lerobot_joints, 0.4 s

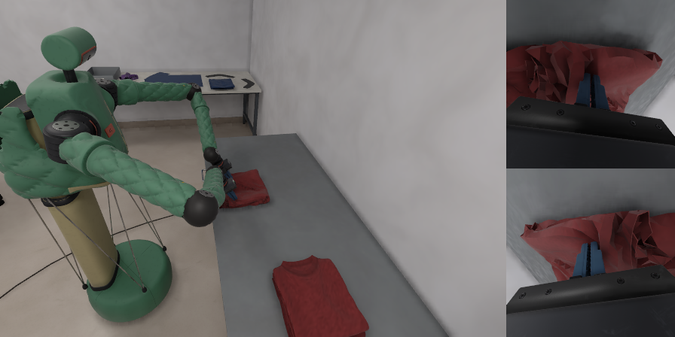R joints 79 38 -114 115 33 -68 8, 708 -96 838, 52 0 -85, -85 0 -52, 4. L joints 79 37 -114 115 33 -68 8, 710 88 839, 52 0 -85, 85 0 52, 4. Torso joints 777. Base. Camera 527 -1151 1814, 21 79 -58, 98 -22 5
{"right_j1.pos": 79.2, "right_j2.pos": 37.6, "right_j3.pos": -113.7, "right_j4.pos": 115.4, "right_j5.pos": 33.2, "right_j6.pos": -67.5, "right_j7.pos": 7.9, "right_grip.pos": 3, "left_j1.pos": 79.5, "left_j2.pos": 36.5, "left_j3.pos": -113.9, "left_j4.pos": 114.9, "left_j5.pos": 33.3, "left_j6.pos": -68.1, "left_j7.pos": 8.3, "left_grip.pos": 4, "t1.pos": 777.3, "forward.pos": 0.0, "left.pos": 0.0, "turn_left.pos": 0.0}

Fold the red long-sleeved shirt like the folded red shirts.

{"right_j1.pos": 78.9, "right_j2.pos": 38.2, "right_j3.pos": -114.6, "right_j4.pos": 118.4, "right_j5.pos": 31.5, "right_j6.pos": -69.3, "right_j7.pos": 10.1, "right_grip.pos": 6, "left_j1.pos": 79.0, "left_j2.pos": 37.0, "left_j3.pos": -114.7, "left_j4.pos": 117.9, "left_j5.pos": 31.6, "left_j6.pos": -70.0, "left_j7.pos": 10.5, "left_grip.pos": 7, "t1.pos": 777.7, "forward.pos": -0.1, "left.pos": 0.0, "turn_left.pos": 0.0}
